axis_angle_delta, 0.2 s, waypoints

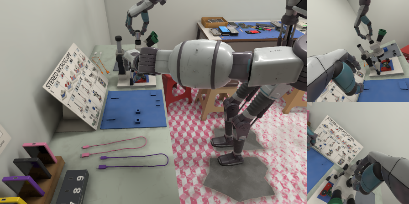R 762 -29 1117, 5 -14 -99, 100 1 5, 25, tips 22 35 153, 34 81 154, 9 80 155. L 786 238 1025, 21 -37 -91, -45 79 -42, 47, tips 21 -24 153, 34 -92 155, 9 -92 154. Base. Camera 718 980 1478, -3 -76 -65, -100 4 -1

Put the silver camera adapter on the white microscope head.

right position: -0.1 0.0 -0.7; rotation: -0.14 -0.99 -0.02 0.6; gripper: 1.0; thumb: 0.0 1.8 -0.5; index: -0.1 -0.8 -0.3; middle: 0.0 -1.0 -0.4
left position: 0.0 0.0 0.0; thumb: 0.0 0.0 0.0; index: 0.0 -0.1 0.0
base: 0.0 0.0 0.0
